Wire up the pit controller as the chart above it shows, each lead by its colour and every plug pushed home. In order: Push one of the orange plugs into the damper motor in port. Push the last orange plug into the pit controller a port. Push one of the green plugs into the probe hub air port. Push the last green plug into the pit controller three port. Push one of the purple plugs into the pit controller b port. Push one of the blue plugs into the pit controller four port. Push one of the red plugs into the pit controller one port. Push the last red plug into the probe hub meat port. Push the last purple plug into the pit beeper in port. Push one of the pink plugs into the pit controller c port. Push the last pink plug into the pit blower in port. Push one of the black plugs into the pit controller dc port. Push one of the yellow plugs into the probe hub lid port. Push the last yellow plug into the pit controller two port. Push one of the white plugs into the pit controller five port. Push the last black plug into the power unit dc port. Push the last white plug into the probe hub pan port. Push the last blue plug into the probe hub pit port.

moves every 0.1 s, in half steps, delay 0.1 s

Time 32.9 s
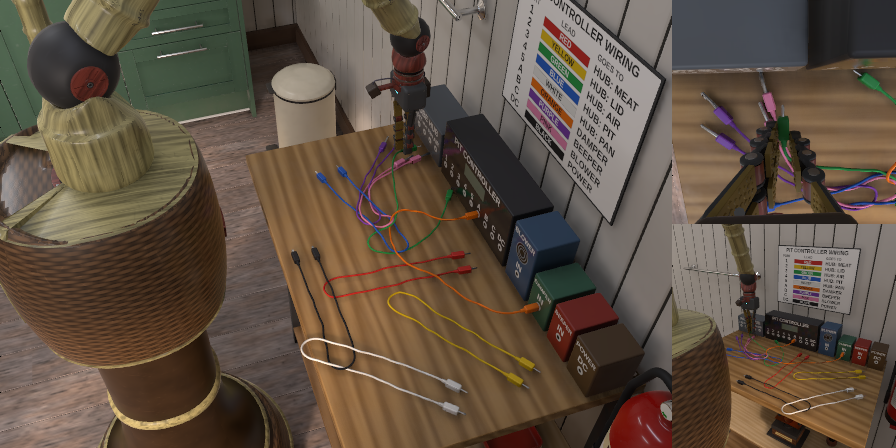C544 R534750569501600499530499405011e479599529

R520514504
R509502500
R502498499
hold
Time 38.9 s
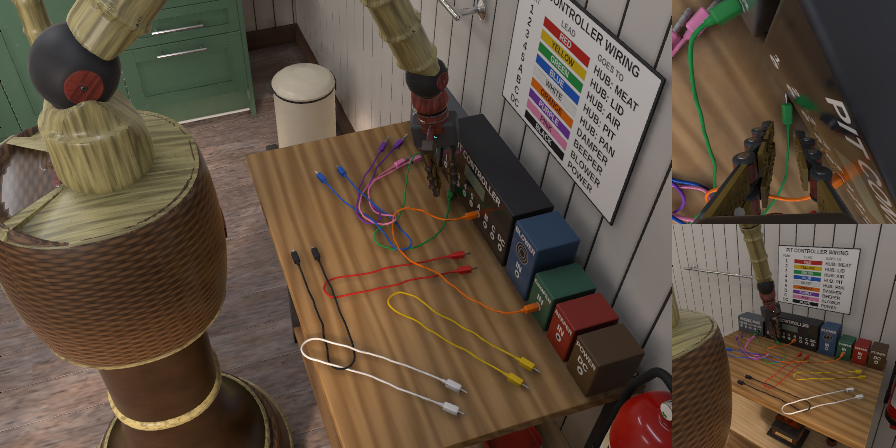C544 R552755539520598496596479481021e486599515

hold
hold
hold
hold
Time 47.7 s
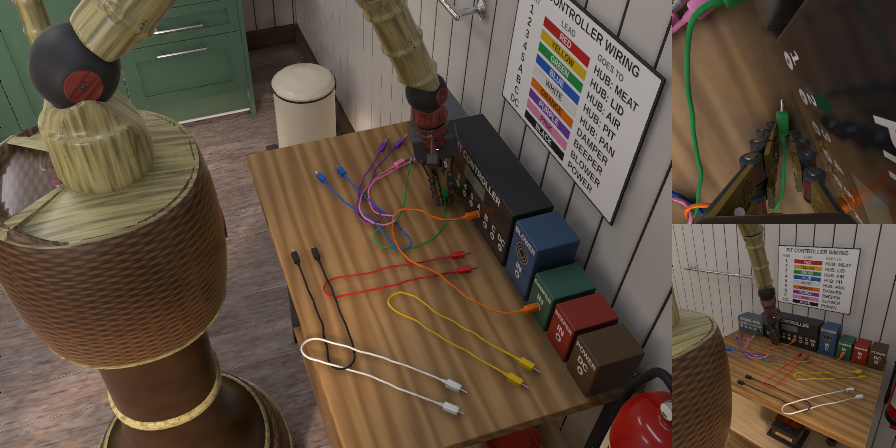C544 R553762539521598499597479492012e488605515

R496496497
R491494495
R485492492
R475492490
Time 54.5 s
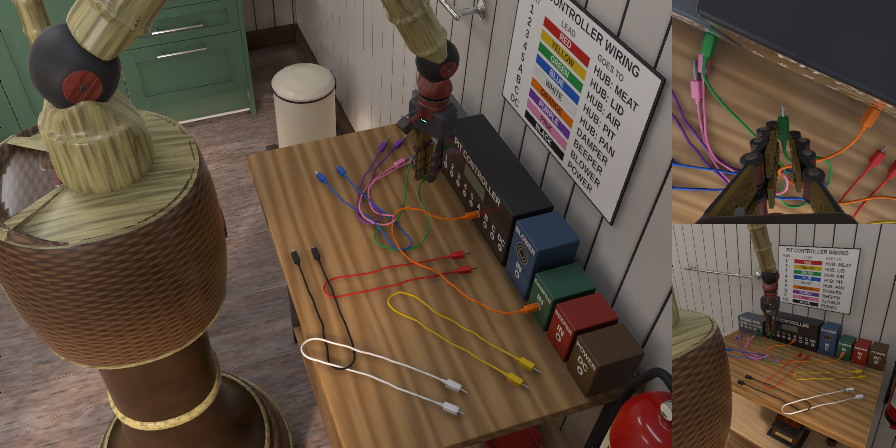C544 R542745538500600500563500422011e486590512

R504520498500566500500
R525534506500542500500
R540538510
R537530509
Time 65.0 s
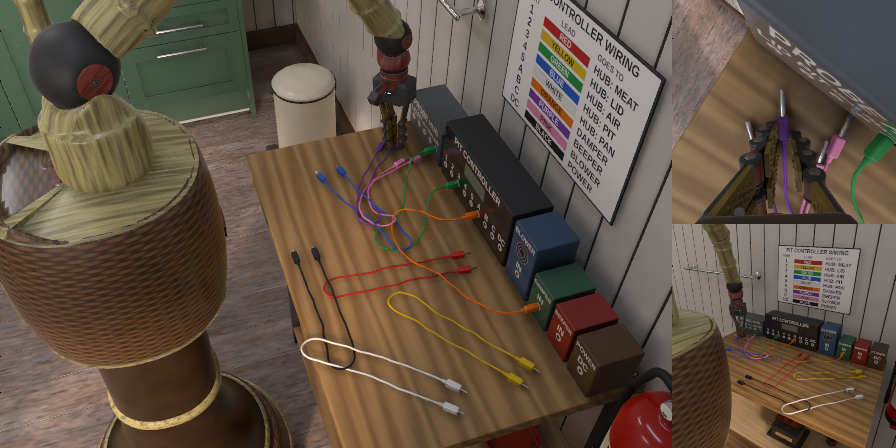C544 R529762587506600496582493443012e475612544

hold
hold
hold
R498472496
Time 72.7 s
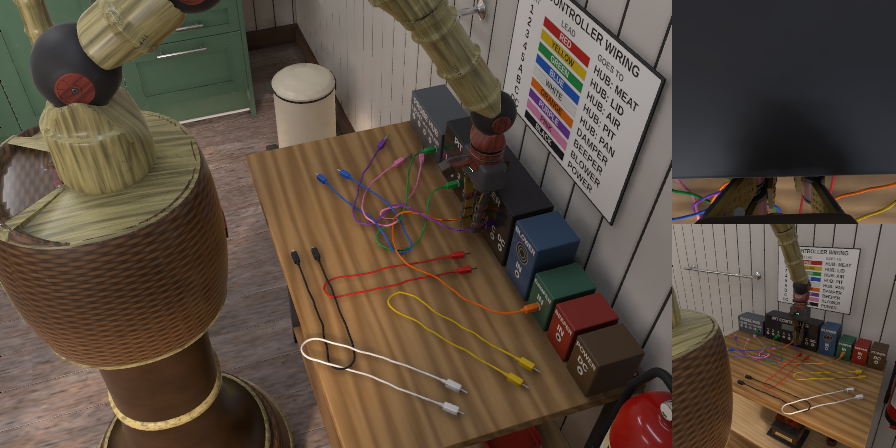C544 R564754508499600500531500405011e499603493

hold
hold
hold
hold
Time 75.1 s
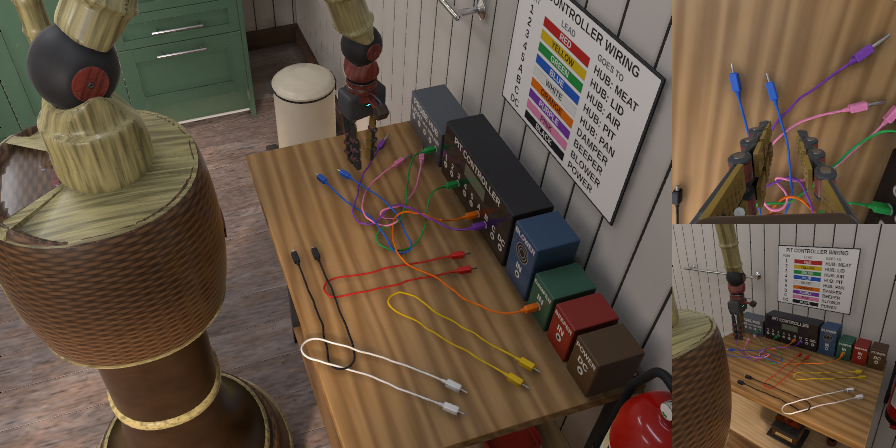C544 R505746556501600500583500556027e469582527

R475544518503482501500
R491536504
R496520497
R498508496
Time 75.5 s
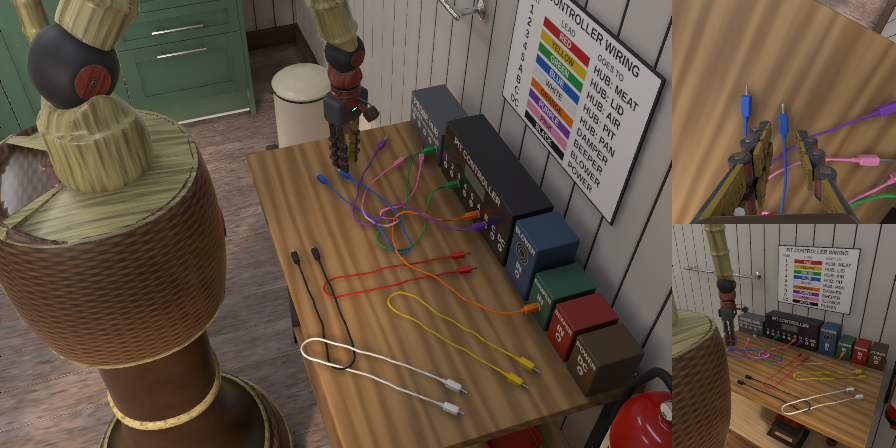C544 R499754561500600500572500570027e467588533

hold
R499496498500500500500
hold
hold
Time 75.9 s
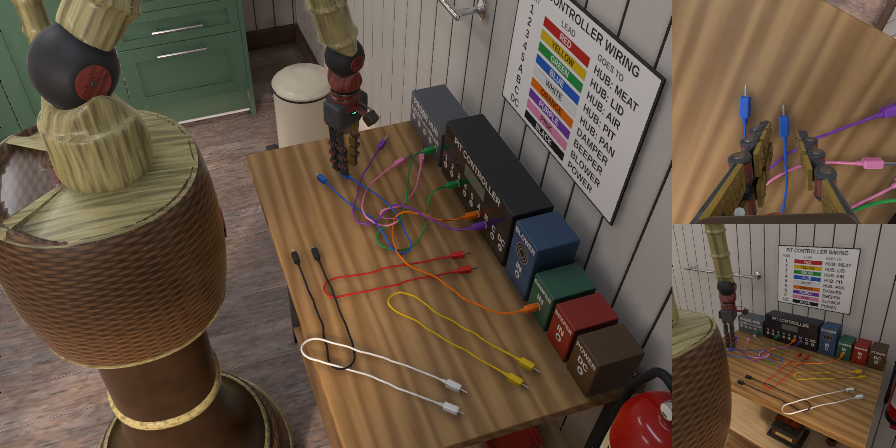C544 R498756561500600500572500569027e468590533

hold
hold
R498496496
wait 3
R502510495
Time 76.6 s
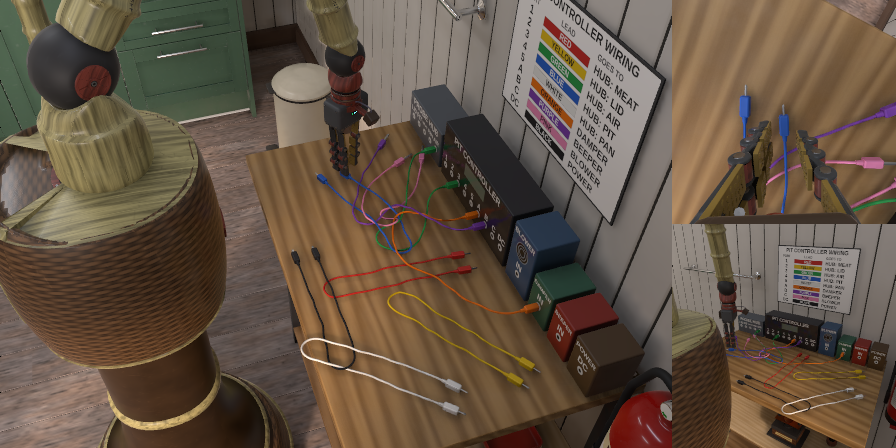C544 R499756561500600500572500569027e468590533

R505522491500498500500
R505526491
R502518495
R498512496
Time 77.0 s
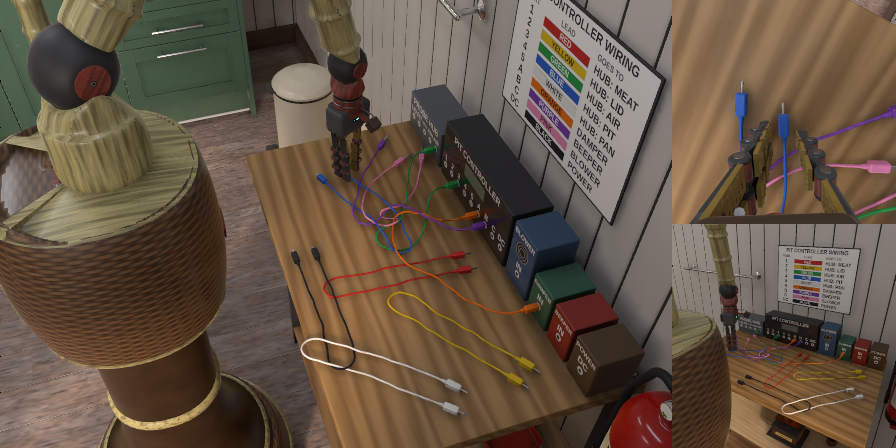C544 R500760560500600500571500570027e470593534

R496510497500500500472
R499504498
hold
hold
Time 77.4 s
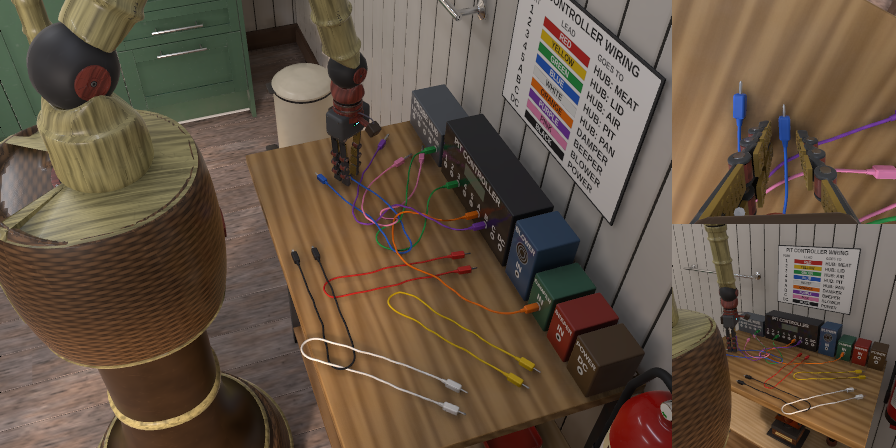C544 R500762560500600500571501570027e470596534

hold
hold
hold
hold
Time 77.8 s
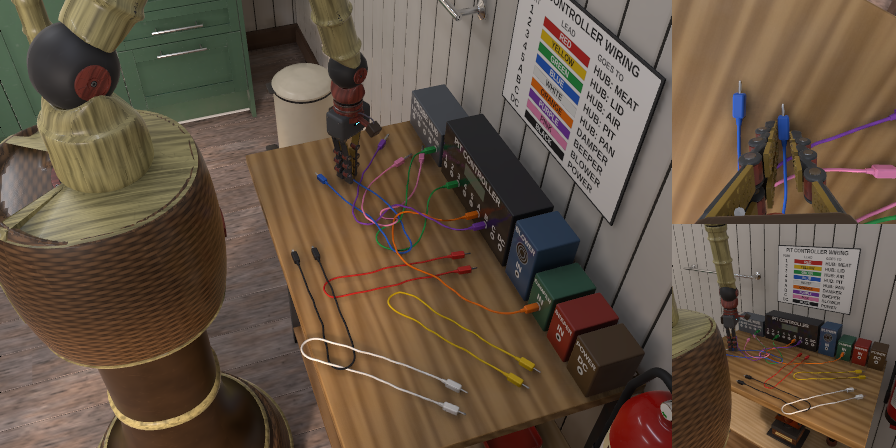C544 R500762560500600500571501570012e470595534

hold
hold
R499494498
R499476498
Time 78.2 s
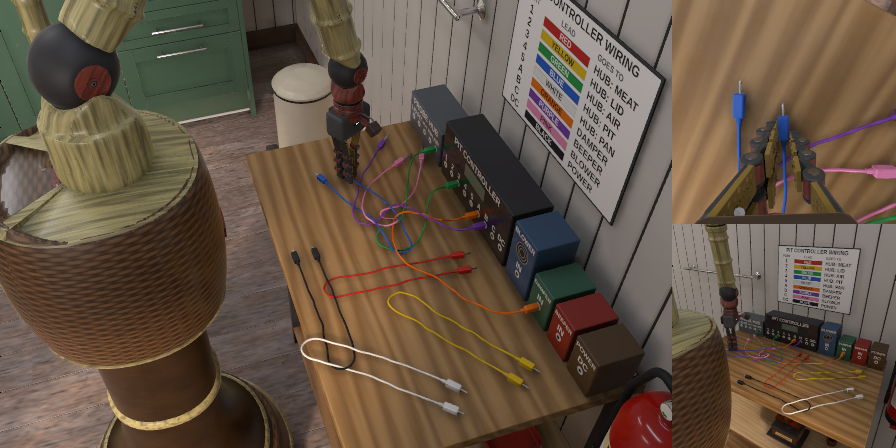C544 R500762560500600500571501570011e470595534

R501454497502504499500
R510430489502522499500
R522418476500544500500
R539430466500564500500
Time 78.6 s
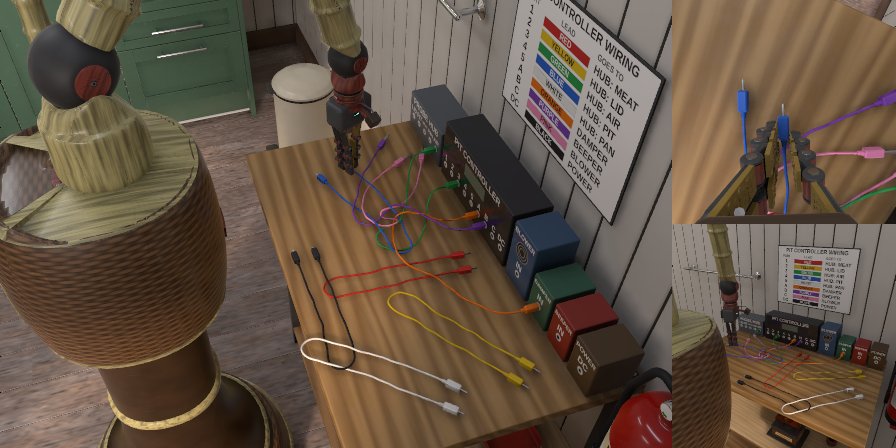C544 R501753559500600501578499563011e469589532

R548454457498574501500
R553478453499580503500
R555488456500580500500
R551492458499578498500
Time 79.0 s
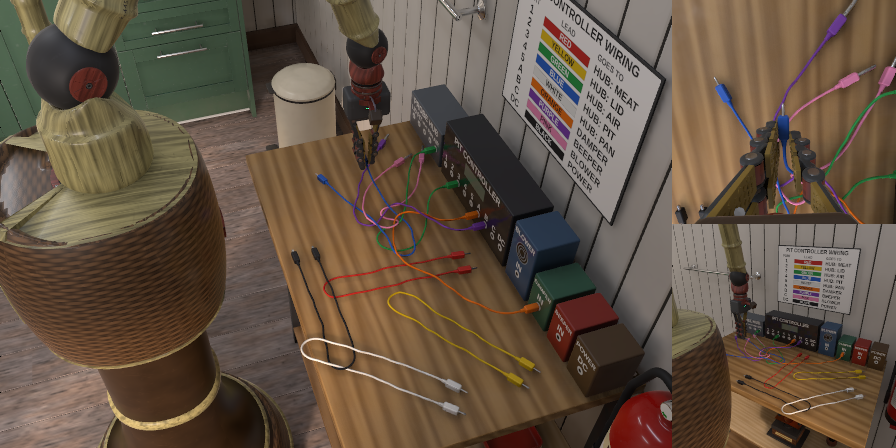C544 R511745551499600501599501516011e471582524

R547494458499578498500
R544496457502578499500
R546496456502580499500
R548496457499578498500
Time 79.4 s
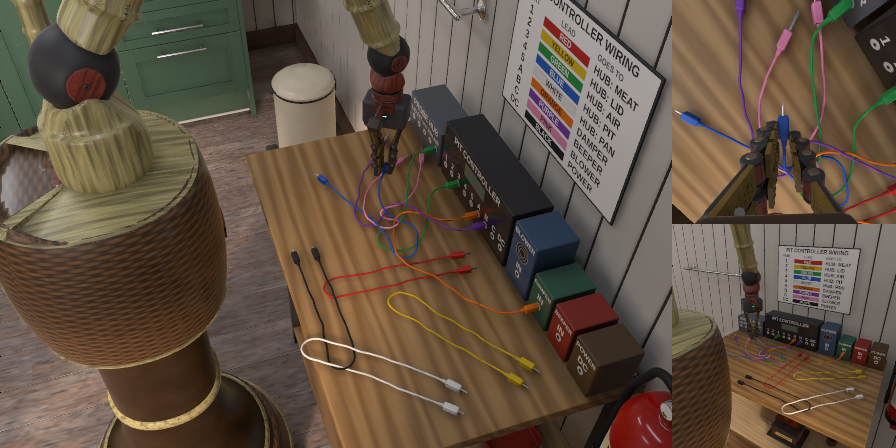C544 R520744543500600501593500463011e476583517

R553498457499578498500
R557502457499578498500
R564506457499578498500
R572512461499570498500
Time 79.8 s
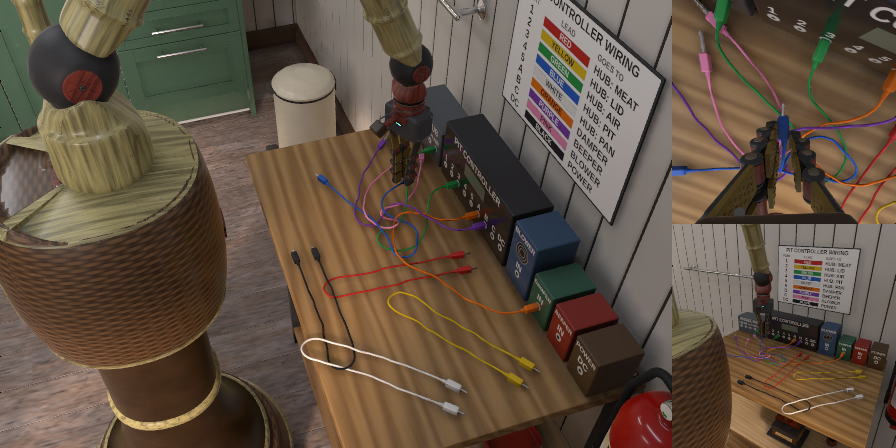C544 R532745535501600501560500420011e481585511

R576524469502558499500
R571530486501534497500
R555532500
R538524506499502498500
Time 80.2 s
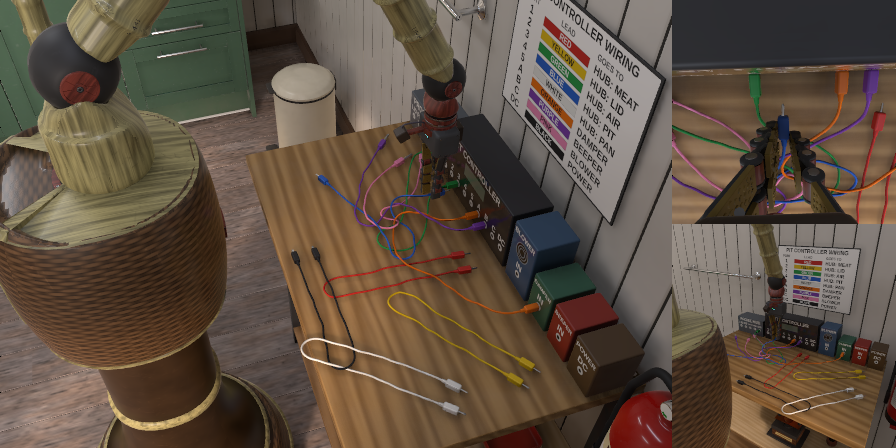C544 R547751530501600500529500404011e489594507

R522514505
R510506502
hold
hold
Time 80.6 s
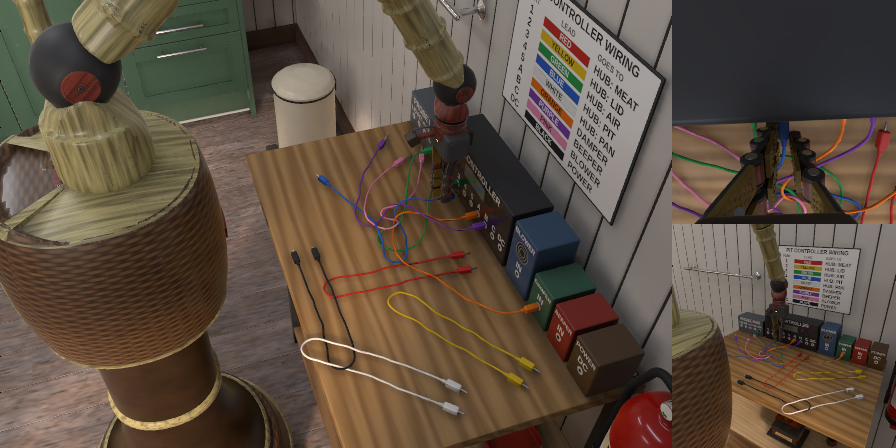C544 R551754532501600500529500404011e492600508

hold
hold
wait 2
R501496497
R506496499502498499500
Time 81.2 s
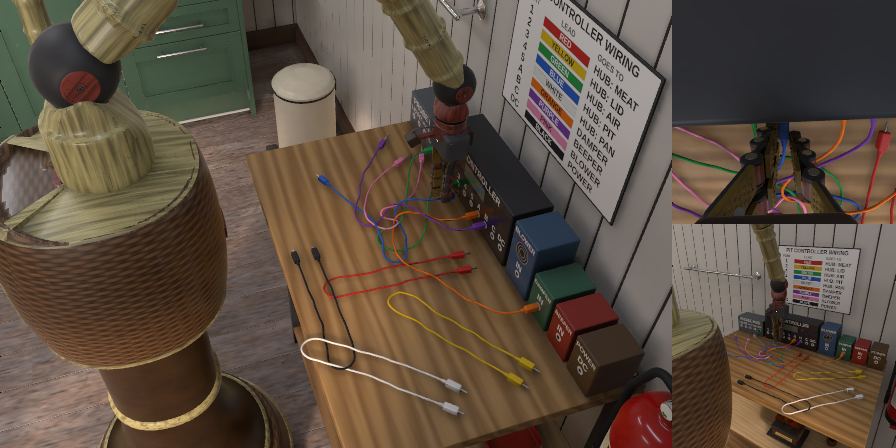C544 R551754532501600500529500404011e492600508

R509496500
R512496501
R510496502499500498500
R510496502
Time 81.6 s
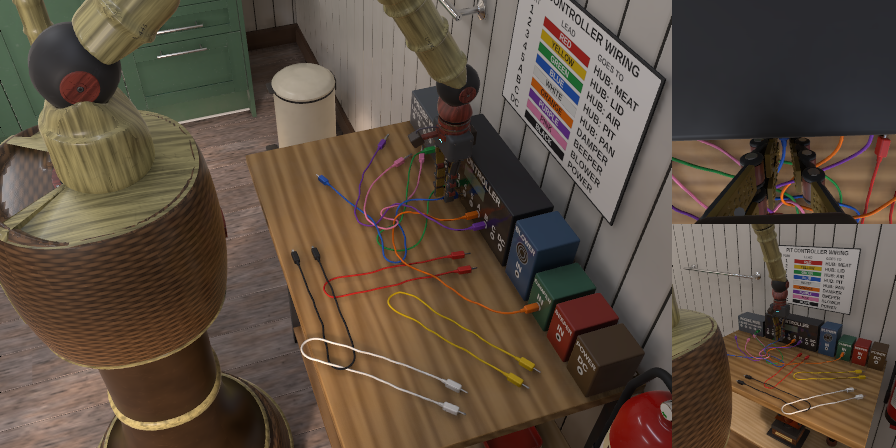C544 R553754532501600501530500405011e492601508

R510496502
R512496501
R514496502
R514496502
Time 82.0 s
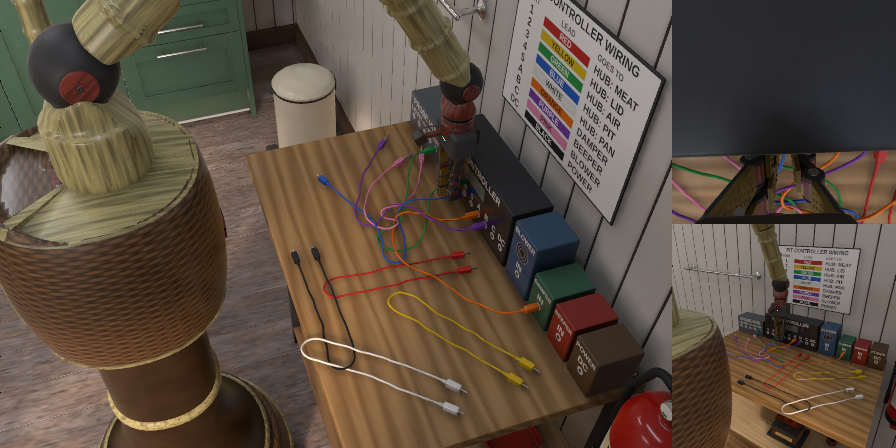C544 R555754533502600500530500405011e493602508

R514496502
R517496503
R522496505
R524496504
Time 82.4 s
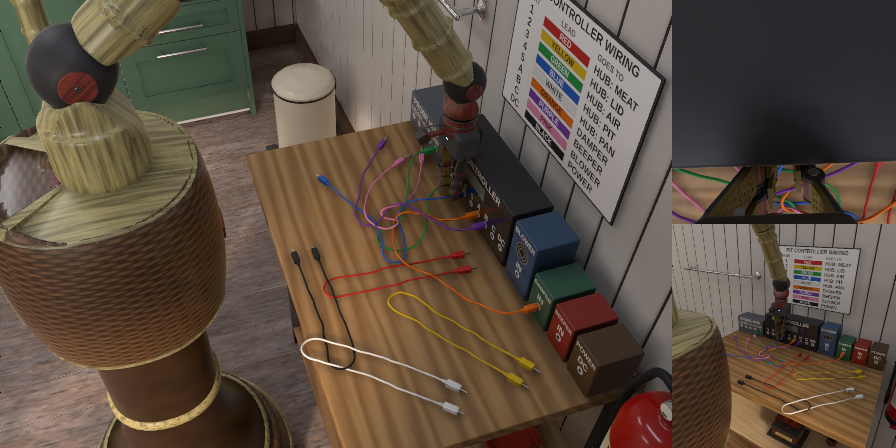C544 R556754533501600500530500405011e493603508

R522496505
R527496505
R499496498501500497500
hold
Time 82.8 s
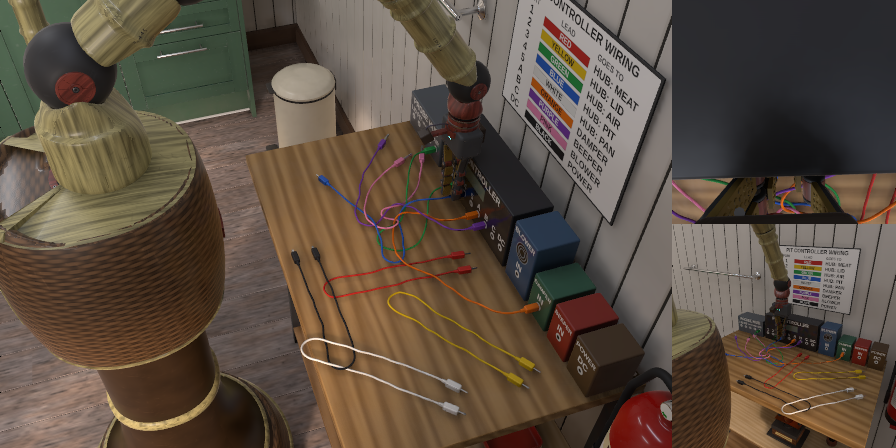C544 R557754533499600499530500405011e494605509

R499496498
hold
hold
hold
R498494496503500496500
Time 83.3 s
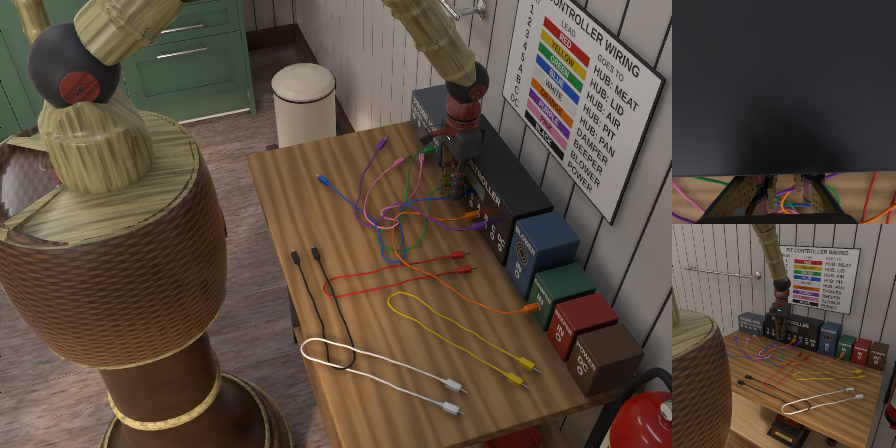C544 R557754533500600500530500405011e494604509

R496494495
R494494496
hold
hold
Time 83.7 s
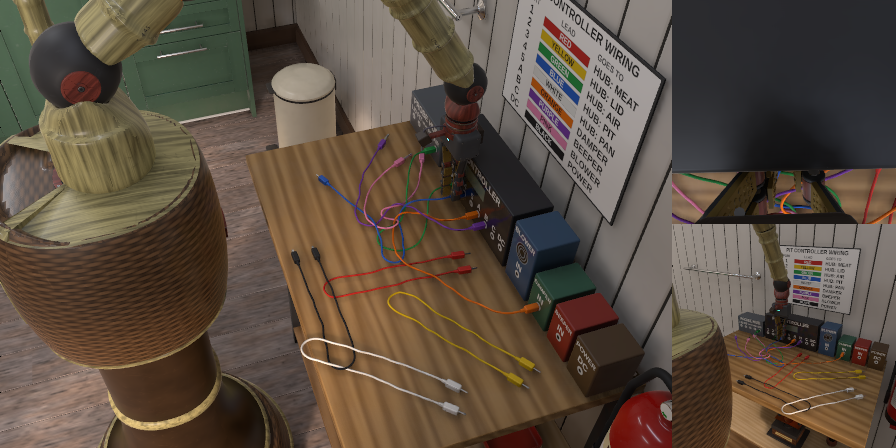C544 R557754533502600501531500405011e493603508

R496496497
hold
hold
hold
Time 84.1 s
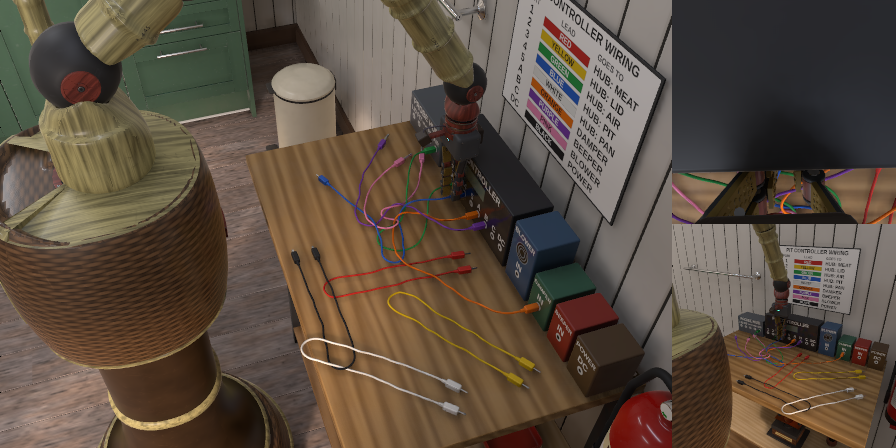C544 R557754533502600501531500405011e493603508

R496496497500500500514
R496496497500500500510
hold
hold
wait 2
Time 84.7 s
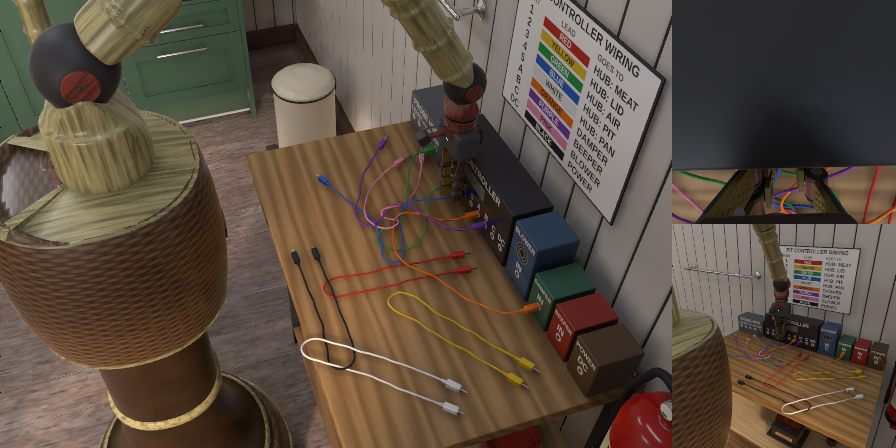C544 R556754533502600501531500405019e493603508

R499496498
hold
R496488495
R489472492
R484456476500500500506
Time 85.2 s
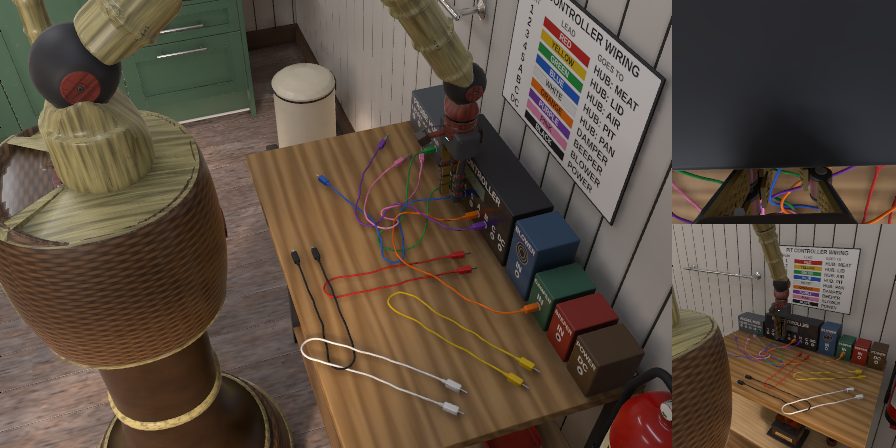C544 R556754533502600501531500405021e493602508

R481450447500502500500
R486458414500504500500
R494474388501506502500
R501490376499508503500
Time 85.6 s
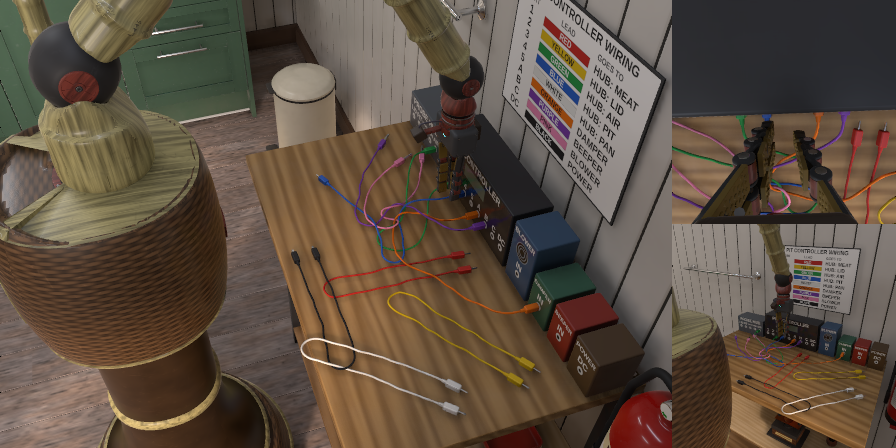C544 R554745524502600501529500404021e491593502

R504498372499510503500
R504502378499512503500
R501512391498510501500
R502524411498508501500
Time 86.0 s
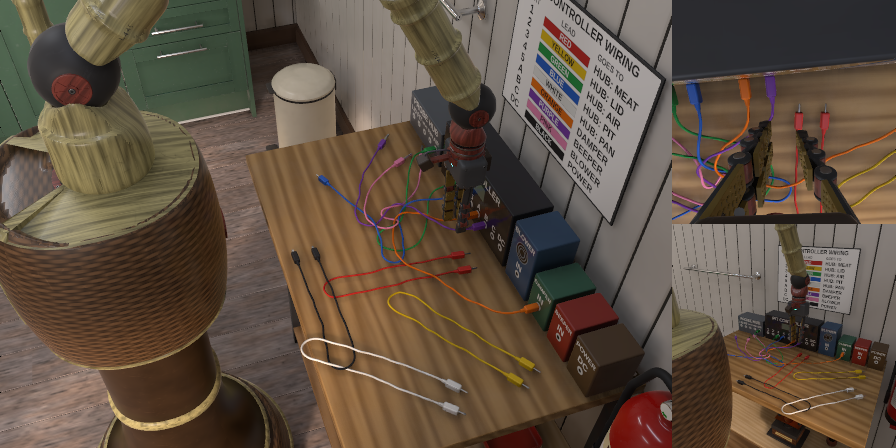C544 R554745499501600501523501403027e493590488

R499538441
R499542470498502501500
R496538491
R499524498
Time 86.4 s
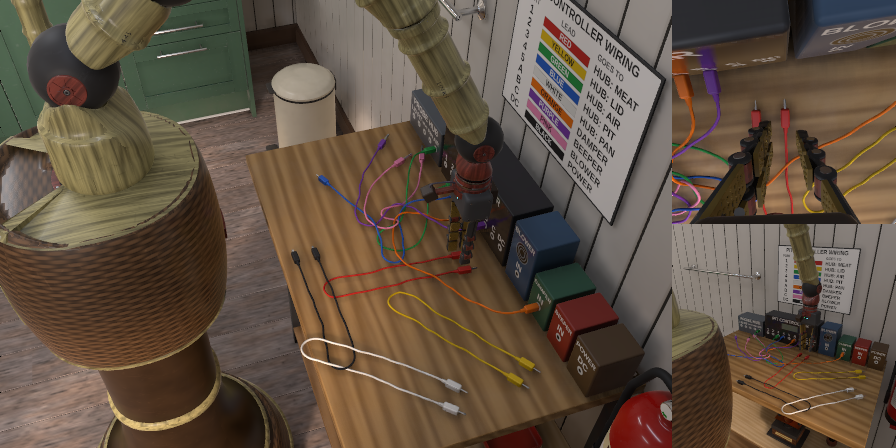C544 R555752486500600501519501402027e496596480

R498508501
hold
hold
hold
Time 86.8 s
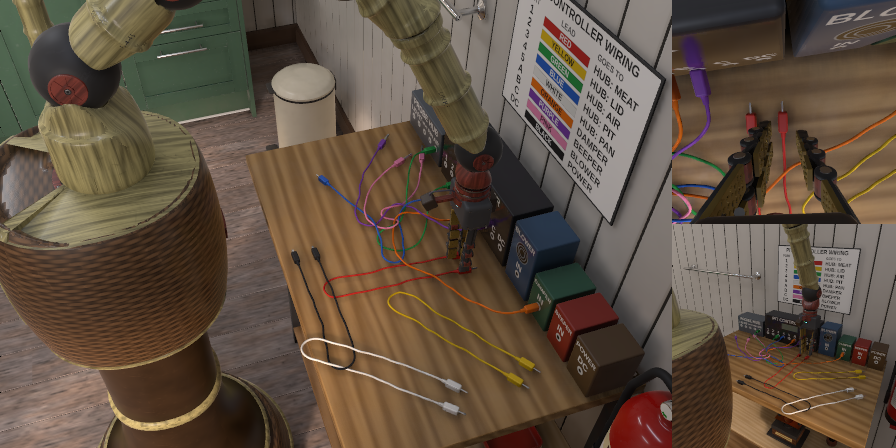C544 R555755486500600500519500402027e497598480

hold
R498498501
hold
R497498504
hold
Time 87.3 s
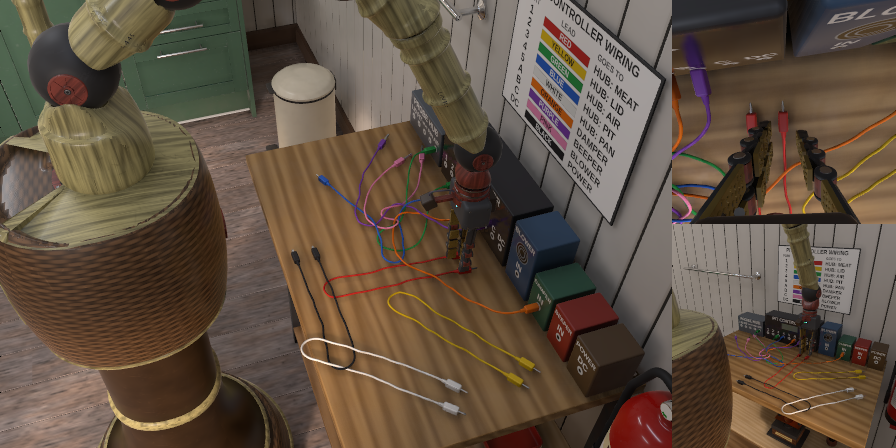C544 R555756486500600500519500402027e497598480

hold
hold
R497510499
R497522499500502500500
R496526497
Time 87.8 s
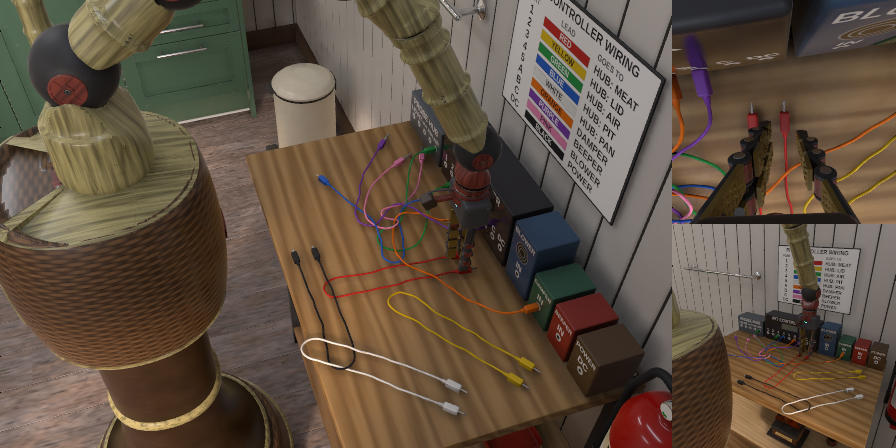C544 R555756486500600500519500402027e497599480

R500516500
R497512499
R496512500499500498472
R497506499
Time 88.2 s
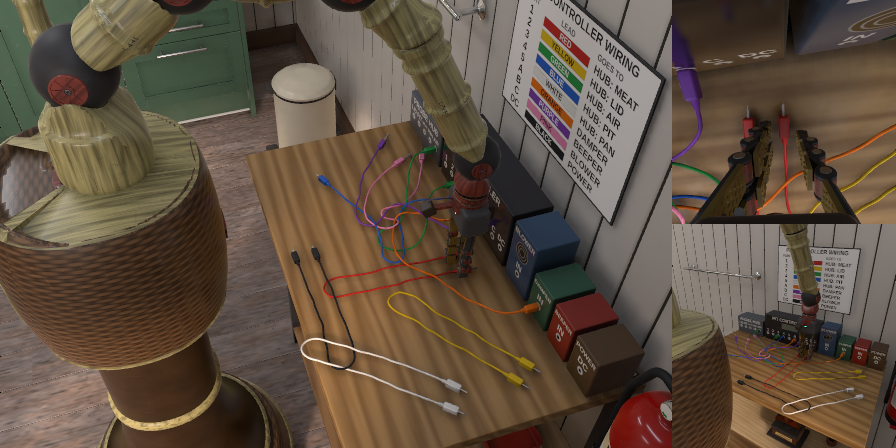C544 R555761486500600500518500402027e498603480

hold
hold
hold
hold
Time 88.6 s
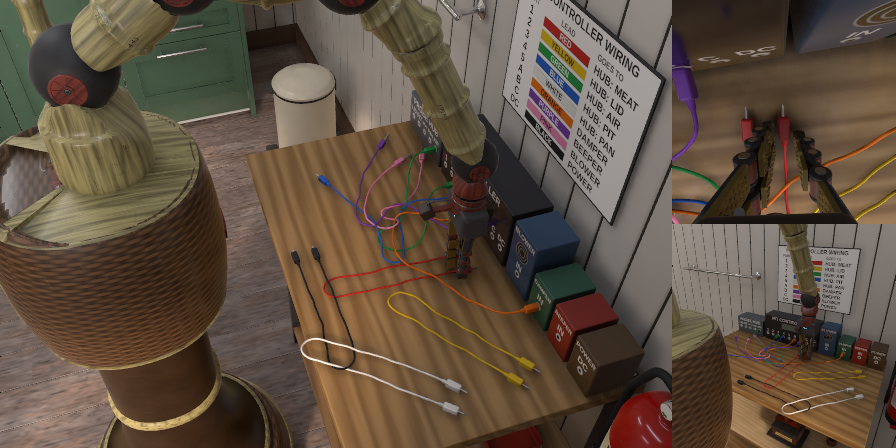C544 R555762486500600500518500402017e498604480

hold
hold
hold
hold
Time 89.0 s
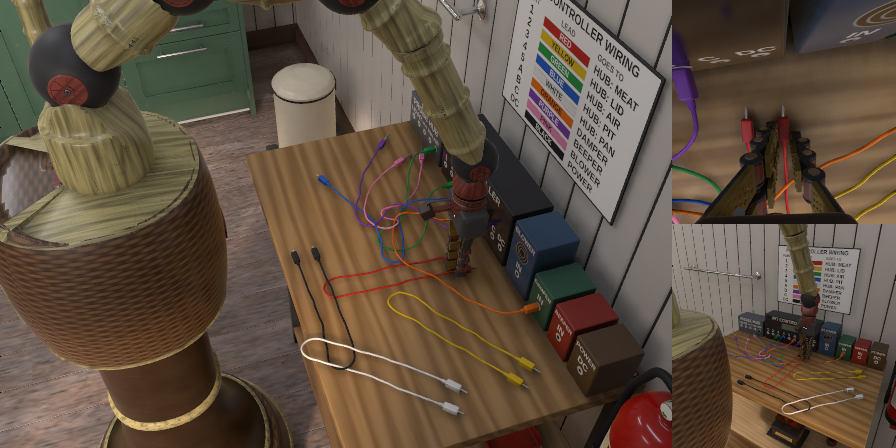C544 R555762486500600500518500402011e498604480

R498494501
R498474501
R497450504
R492424519
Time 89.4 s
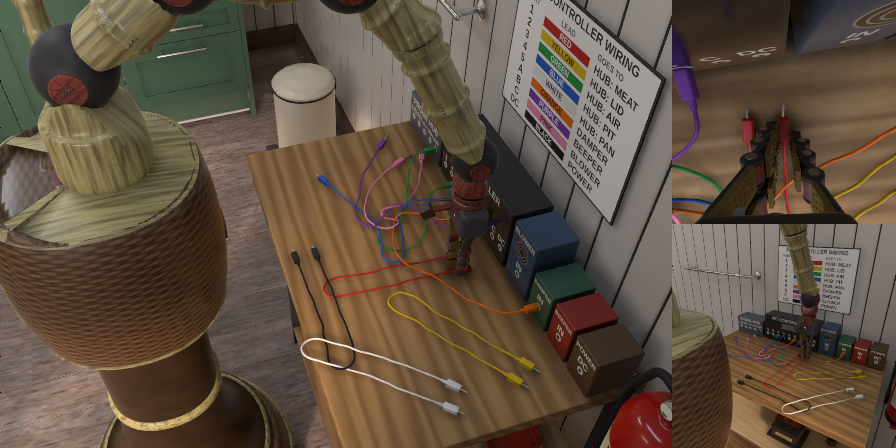C544 R555761486500600500518500402011e498603481

R481414544501498502500
R470428581501496502500
R461456609499494503500
R453484626499492503500
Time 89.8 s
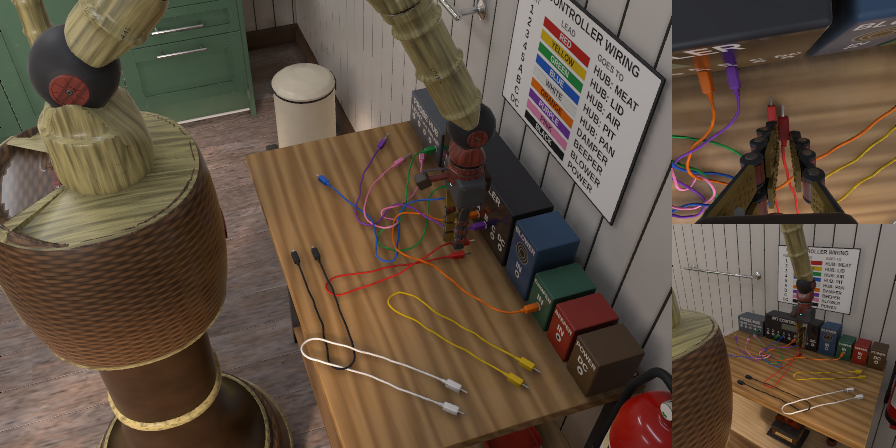C544 R552746494501600500520500402011e492590485

R456492631500492500500
R454496628502494499500
R453496626503494501500
R453498624503494501500
